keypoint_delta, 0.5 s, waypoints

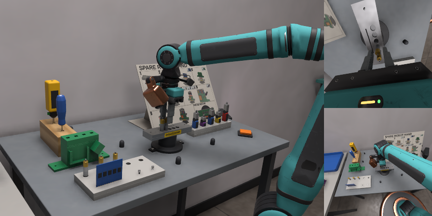R 41 356 1062, 0 100 0, 63 0 -78, 28. Camera 474, 2 29 96, 100 -7 0

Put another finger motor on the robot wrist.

R498475498501501500501500500
